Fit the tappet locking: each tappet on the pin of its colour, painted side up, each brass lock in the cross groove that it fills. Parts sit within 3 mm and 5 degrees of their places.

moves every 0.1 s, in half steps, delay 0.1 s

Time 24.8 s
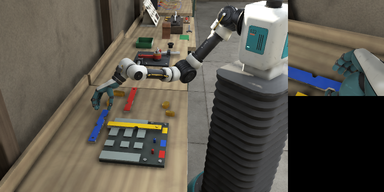C529 R448660508494587451401501514044t515517625i521576625m504577625r488577621l472579609e550638556

R496506467539500496500
R496510467538500494500
R496516467537500495500
R497522469535500495500
R499528475527500498500
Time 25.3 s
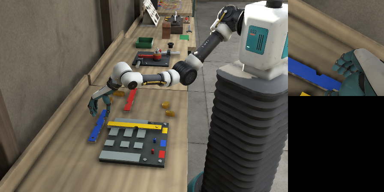C529 R446664501498598480401501514044t515517625i521576625m504577625r488577621l472579609e546631539

R499530481521500499500
R501532491513500499500
R500526496506500500500
R504516499
hold
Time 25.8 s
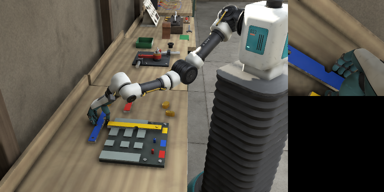C529 R446672498499600493401500514044t515517625i521576625m504577625r488577621l472579609e545625530

hold
hold
Rt500506499i500495500m500495500r500495500l500494500
R502494499t500506500
Rt500505500i500495500r500495500l500494500
Rt500504500i500495500m500496500r500495500l500495500
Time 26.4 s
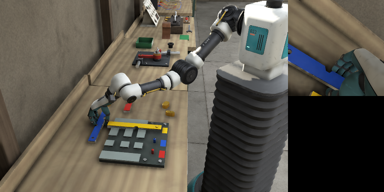C529 R446672498499600493401500514035t515522624i521572625m504572625r488572621l472573609e545625530

Rt500504500i500495500m500496500r500495500l500495500
Rt500504500i500495500m500496500r500495500l500495500
Rt500504500i499500500m500495500r500501500l500495500
Rt500502500i500499500m501500500r500499500
Rt501515496i499492498m500498499r500498499
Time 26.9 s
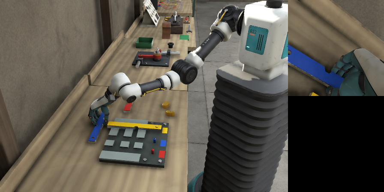C529 R446672498499600493401500514028t515526625i521568626m504568626r488569622l472566609e545625530

Rt503528490i499484495m500494497r500496499
Rt504535485i499480493m500490496r500495499
hold
Rt504534485i500479493m500489496l500499500
Rm500489497r501494498
hold
hold
hold
Rr500495499
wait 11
R502490499
R504482499
R506470498500496500500
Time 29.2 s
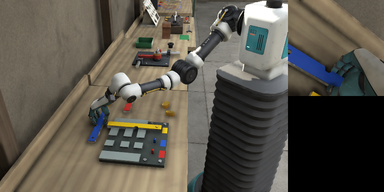C529 R446672498499600493401500514024t515528624i522567625m504568625r488568622l472564609e545625530

R507454495498494501500
R508442493499490503500
R511434489499486503500
R515438488498482501500
R518450485498478501500
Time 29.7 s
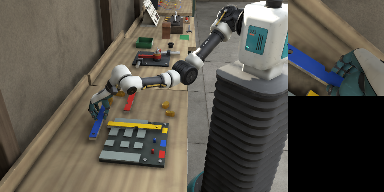C529 R447662496500600493400500505024t517529624i522568626m503567625r488567621l472564609e546626531

R521468483498474501500
R523482481498472501500
R524488478498468501500
R527490475498464501500
R531490473496462500500
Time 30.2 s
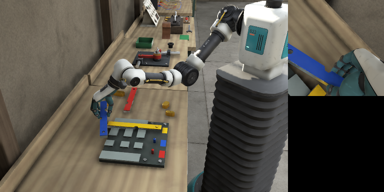C529 R453658491501600492402500479024t517529624i522568626m503567625r488567621l472564609e547628532

R531490473496462500500
R529490474497462499500
R531492473497462499500
R528490472496462501500
R530490472496460500500
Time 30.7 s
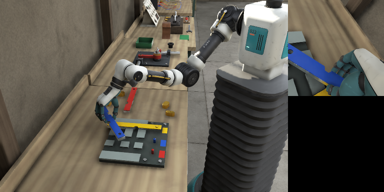C529 R460658484505600491415500447024t517529624i522568626m503567625r488567621l472564609e548630533

R531490473497460499500
R531490473497460499500
R530490472497460499500
R530490472497462499500
R530490472497462499500
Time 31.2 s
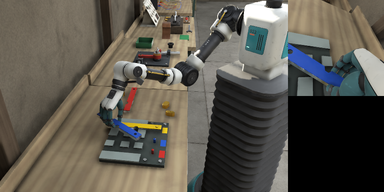C529 R468658476509599493443499418024t517529624i522568626m503567625r488567621l472564609e547628533

R529492474497462497500
R527490475497464497500
R525490476497466499500
R526490477497468499500
R525490480499472498500
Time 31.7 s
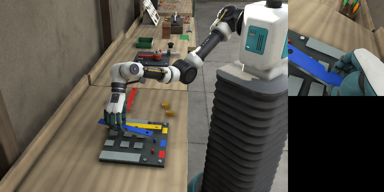C529 R474658470512599494470498405024t517529624i522568626m503567625r488567621l472564609e545625530

R520494484499478498500
R516498485499480498500
R515500488499484498500
R514498491497488499500
R511494494497492499500
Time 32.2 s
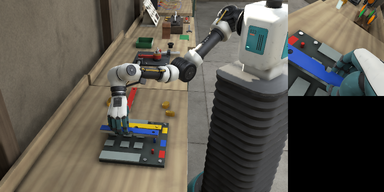C529 R478659466514599496488498401024t517529624i522568626m503567625r488567621l472564609e543620527

R507492497500494500500
R506490498500496500500
hold
hold
hold
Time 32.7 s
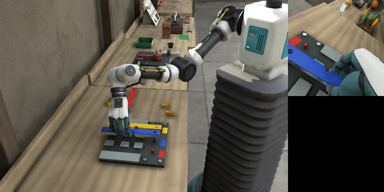C529 R479659466514599496492497400024t517529624i522568626m503567625r488567621l472564609e543619526

hold
R503494503501502502500
R503498503501504504500
R503504503
R504504500
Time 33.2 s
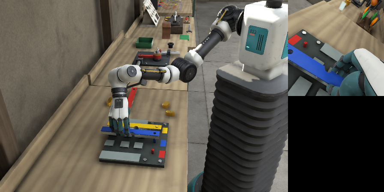C529 R479661466513599497490498400024t517529624i522568626m503567625r488567621l472564609e543621526

R503502501
R504500500
R504498500
R504500499
R502500499499500503500
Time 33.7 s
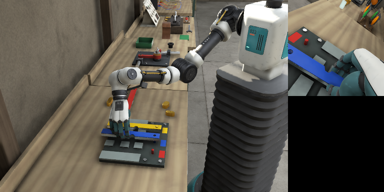C529 R479663466513599497490498400024t517529624i522568626m503567625r488567621l472564609e544622527

R502502499
R504502500501500502500
R504502500
R504502500499500498500
R503500501499500496500
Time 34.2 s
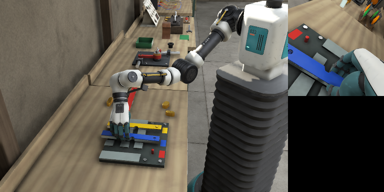C529 R479666466511599497490498400024t517529624i522568626m503567625r488567621l472564609e545622527

R500496500499500496500
R502494499499500496500
hold
hold
hold
hold
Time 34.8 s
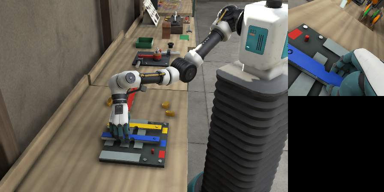C529 R479667466514599496490497401024t517529624i522568626m503567625r488567621l472564609e543621527

R504498500t501518494i500489497m500495498r500498500
Rt500501500i500499500m500499500r500499500
Rt500498500i500502500m500502500r500502500l500502500
Rt500497500i500505500m500505501r500505500l500505500
Rt500492499i500508499m500509500r500509500l500511500
Rt499492500i499505500r500506500l500510500
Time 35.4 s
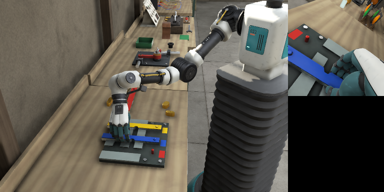C529 R479667466514599495490497401031t517524624i522571626m503570625r488570621l472567609e543621527

Rt499496500i499501500m501506500
Rt499500500m501504500
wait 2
Rt500503500i500499500
Rt500508499i500496499m500498500
Rt500513498i500493499m500496500
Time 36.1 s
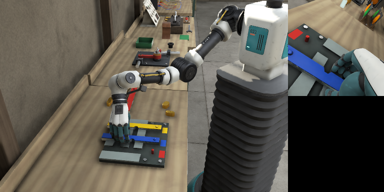C529 R479668466514599496490497401041t516520624i521574626m504578625r488575621l472576609e543621527

Rt500512498i500494499m500495500
Rt499493501i500504500
Rt499491501i500506500
Rt499490501i500506501
Rt500495501i500502501
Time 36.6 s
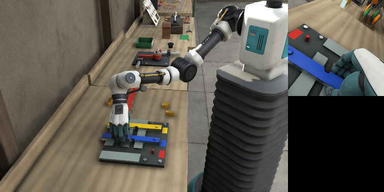C529 R479668466514599496490497401036t515522624i521573625m504573625r488575621l472576609e543621527

R503498501i500499500m500501500
hold
R503494501t500496500i500502500m500503500r500502500l501503500
R503474501
R504452505500502500500i500502500r500502500
R505444524497512499500t500501500l500501500
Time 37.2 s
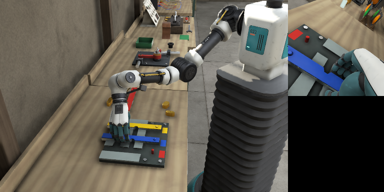C529 R479666466514599496490497400045t515516625i521576625m504576625r488576621l473578609e543621527

R508454548493524498500
R510474567491532499500
R511490575491536499500
R511498575491538499500
R511498573489538500500
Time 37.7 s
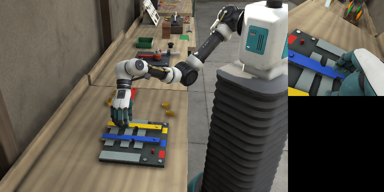C529 R480657479513598487469492405044t515517625i521576625m504576625r488577621l473579609e548633541

R512498572489538500500
R512498572490536502500
R512498572491536504500
R512498572491536504500
R512498570491538504500
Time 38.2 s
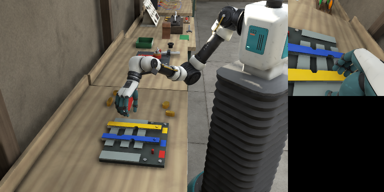C529 R482657498505597475439483422044t515517625i521576625m504576625r488577621l473579609e558644566

R512498572491538504500
R512498570491536505500
R512498570493536505500
R512498570494538507500
R511500569494538507500
